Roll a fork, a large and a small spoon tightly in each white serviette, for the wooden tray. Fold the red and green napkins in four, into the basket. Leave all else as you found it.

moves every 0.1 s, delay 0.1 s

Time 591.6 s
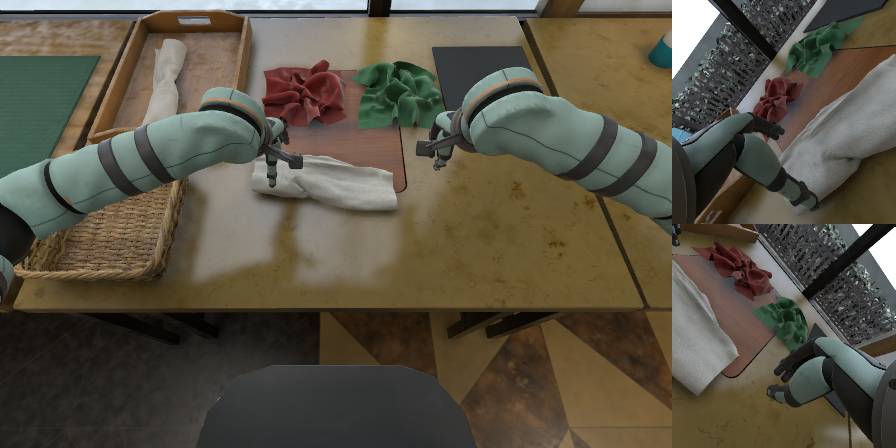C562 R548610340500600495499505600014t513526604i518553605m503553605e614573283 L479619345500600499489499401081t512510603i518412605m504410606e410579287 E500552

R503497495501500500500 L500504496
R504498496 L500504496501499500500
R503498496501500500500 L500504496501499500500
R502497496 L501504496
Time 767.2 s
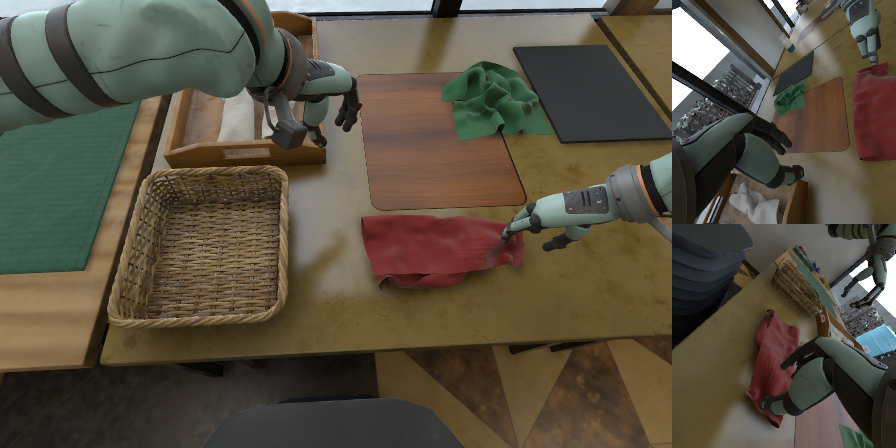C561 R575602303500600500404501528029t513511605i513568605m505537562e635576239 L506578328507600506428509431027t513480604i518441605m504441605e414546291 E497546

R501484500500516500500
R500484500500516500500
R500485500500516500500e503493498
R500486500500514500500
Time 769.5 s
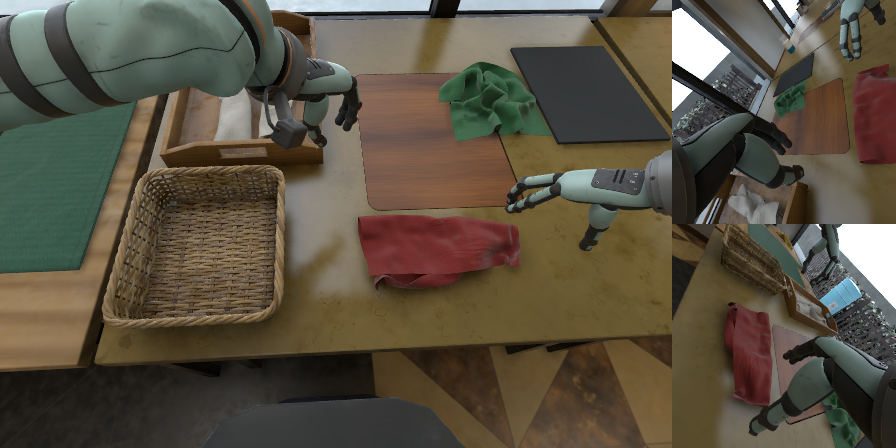C561 R577592303501600499420501560081t512490603i518586605m503589605e643570237 L506577328507600506428510431027t513480604i518441605m504441605e420546292 E497546

B499445501
B499443500
B500446500
B500454500
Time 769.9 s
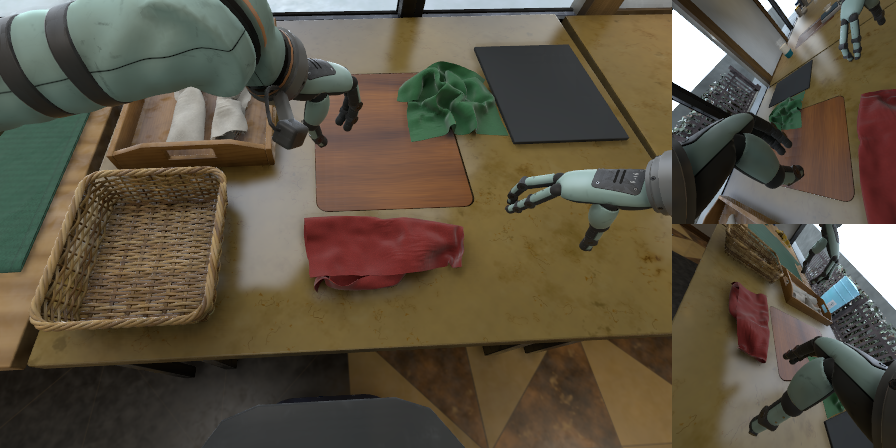C561 R576593304500600499420500560081t512490603i518587605m503589605e640570237 L505577328506600506428509431027t513480604i518441605m504441605e416546291 E497546

B500465500
R496497499 B500479500
hold
hold
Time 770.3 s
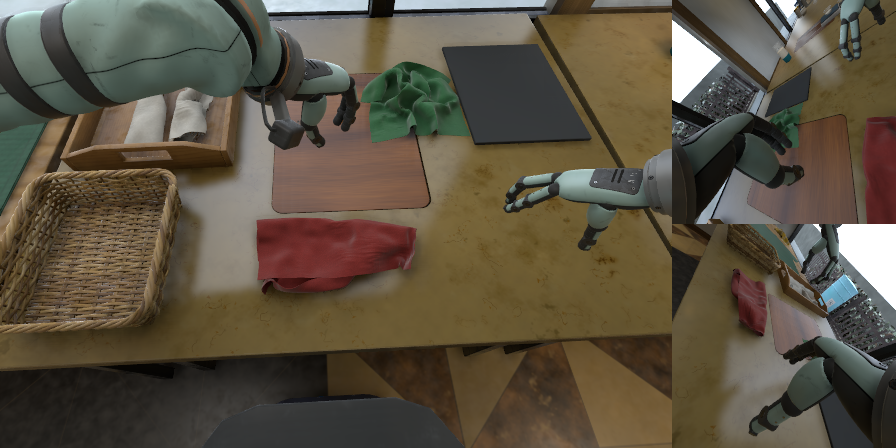C561 R575593303500600499420500559081t512490603i518587605m503589605e636569237 L504578328506600506428509431027t513480604i518441605m504441605e411546291 E497546

hold
hold
hold
hold
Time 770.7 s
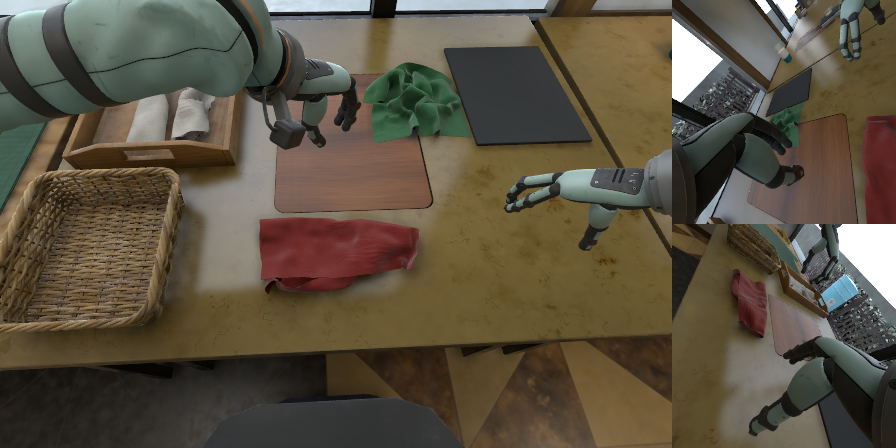C561 R576592304500600499420501560081t512490603i518587605m503589605e639570236 L506577328507600506428509431027t513480604i518441605m504441605e415546291 E497546

hold
hold
hold
hold
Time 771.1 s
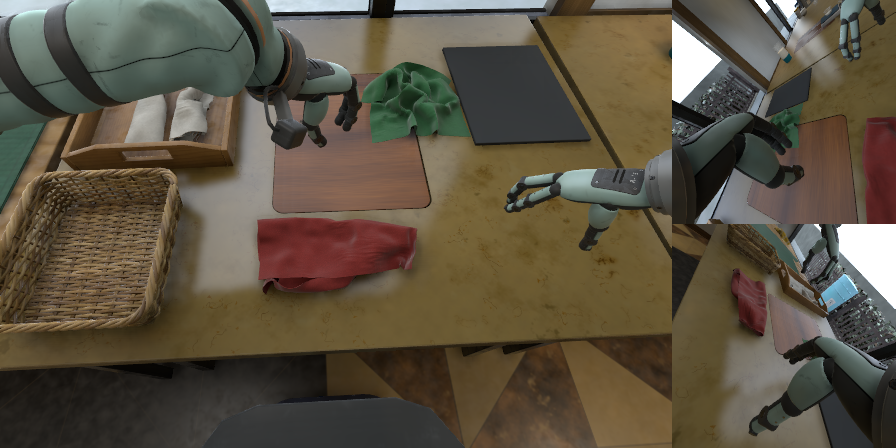C561 R576593304500600499420501560081t512490603i518587605m503589605e638570236 L506577328507600506428509431027t513480604i518441605m504441605e414546291 E497546

hold
hold
hold
hold
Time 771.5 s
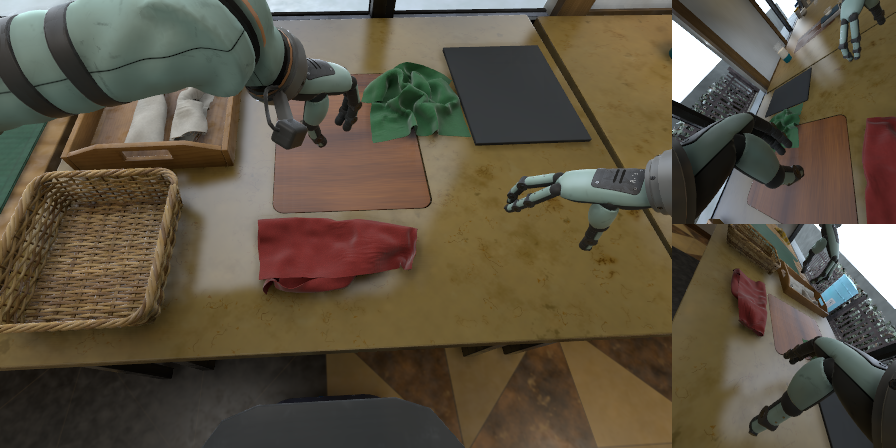C561 R576593304500600499420501560081t512490603i518588605m503589605e638570236 L506577328506600506428509431027t513480604i518441605m504441605e414546291 E497546

B494499500
B480498500
B465497500
B456496500
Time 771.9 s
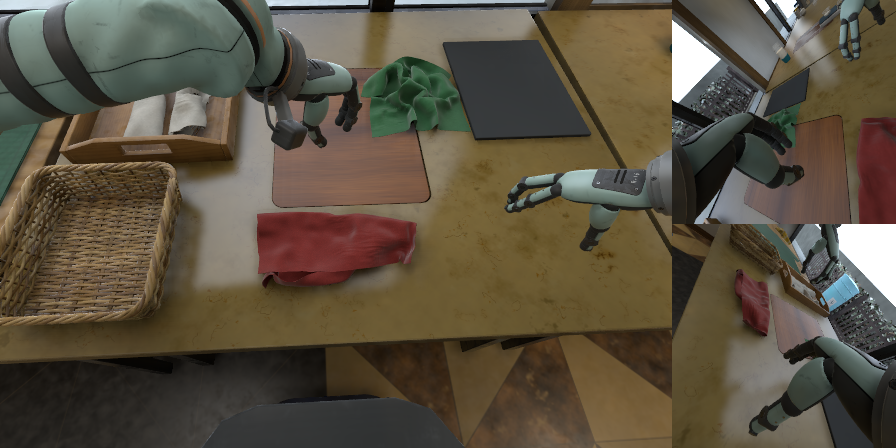C562 R576593302500600499420501560081t512490603i518588605m503589605e639569233 L506578326507600505428508431027t513480604i518441605m504441605e415545288 E497546

B456496500
B465497500
B482499499
hold
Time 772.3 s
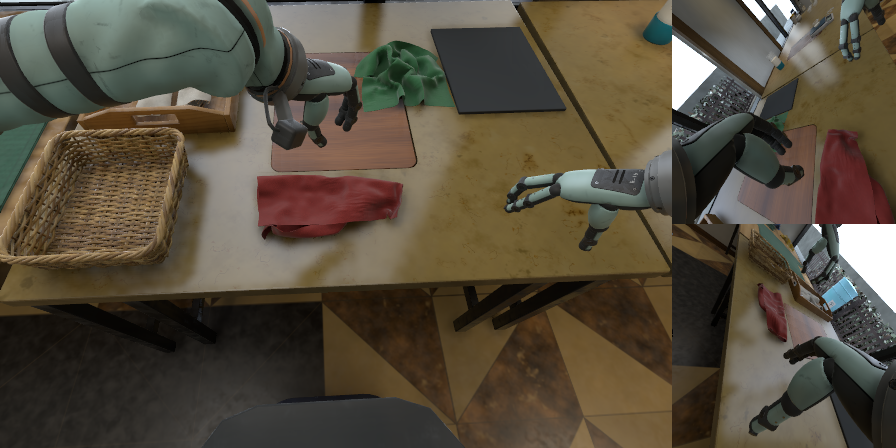C560 R576593305500600500420500560081t512490603i518588605m503589605e637570240 L505577329506600507428509431027t513480604i518441605m504441605e414547295 E497546

hold
hold
hold
hold
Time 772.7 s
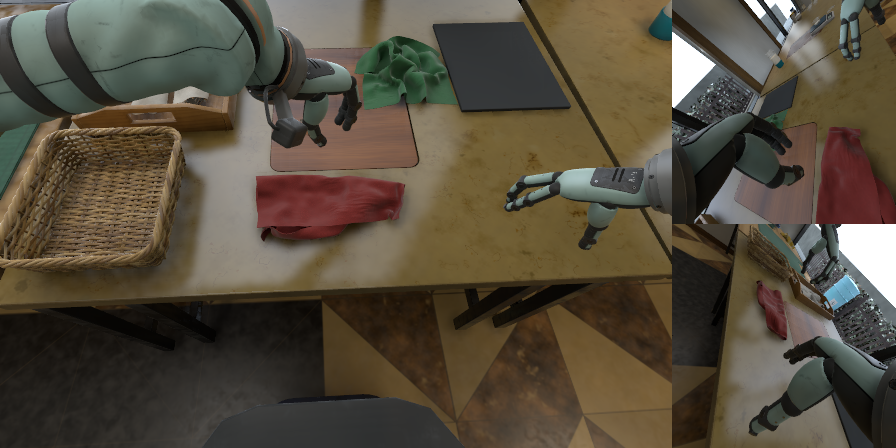C561 R576593303500600499420501560081t512490603i518588605m503589605e638570236 L506578327507600506428509431027t513480604i518441605m504441605e414546290 E497546

hold
hold
hold
hold
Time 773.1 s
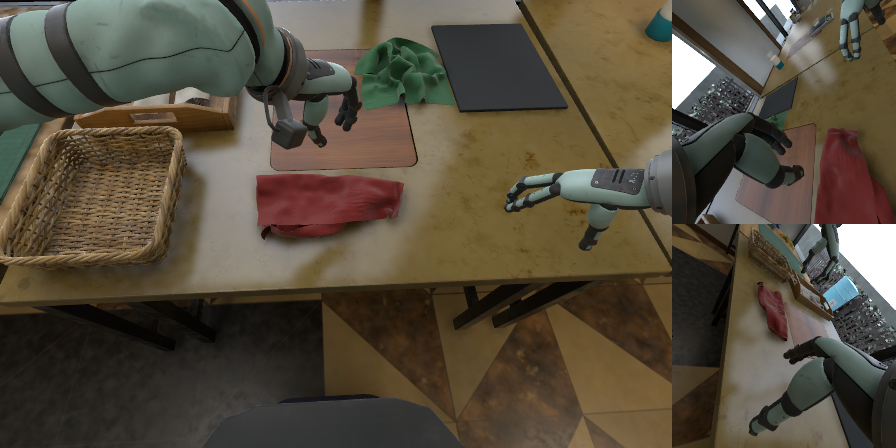C561 R576593304500600499420501560081t512490603i518588605m503589605e638570236 L506578328507600506428509431027t513480604i518441605m504441605e414546291 E497546

hold
hold
hold
R488501506500506500500t500510501i500495501m500495500 L490505498500494500500i500499500m500499500
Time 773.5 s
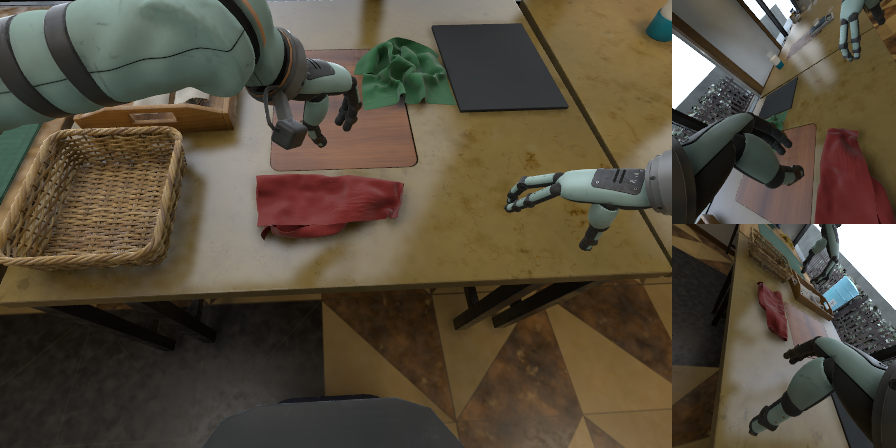C561 R576593304500600499420501560081t512490603i518588605m503589605e638570237 L506577328506600506428509431027t513480604i518441605m504441605e414546291 E497546

R476502513500513500500t500515501i500489501m500489500 L482511496499488500500
R472502515501516500500t500515501i500489500m500488500e494498530 L479512495499486500500
R472502515501516500500t500513500m500488500e491503532 L479512494499485501500
R472502514501515500500t500513500i500493499m500488500e488506535 L479512494500485501500
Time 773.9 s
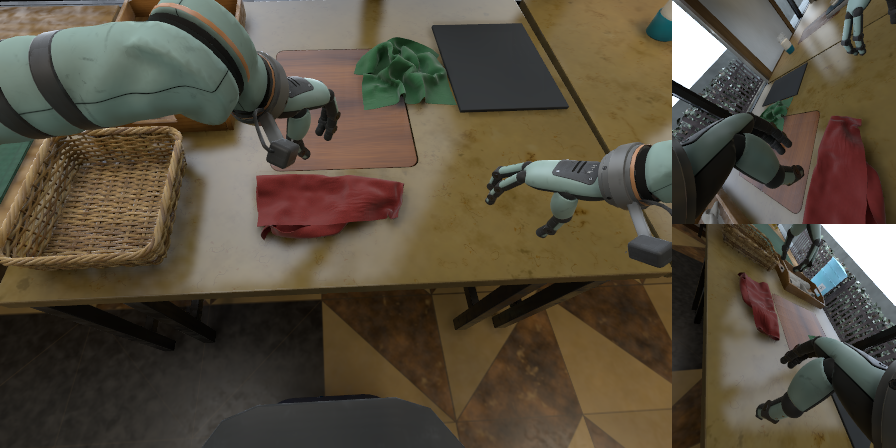C561 R565595310501600499434501575058t513506604i517575606m503577605e636569248 L498583326505600506444508418028t513480604i518440605m504441605e409547288 E497546

R472502514501515500500t500513500i500489500m500488500e485508536 L480511495500486501500
R472502515501516501500t500506500i500488500m500488500e481510537 L480512495499486501500
R472502515501516500500t500503500i500489500m500495500e477511537 L479512495499485501500
R472503515501515500500t500503500i500495500m500495500e474512536 L479512495499485501500
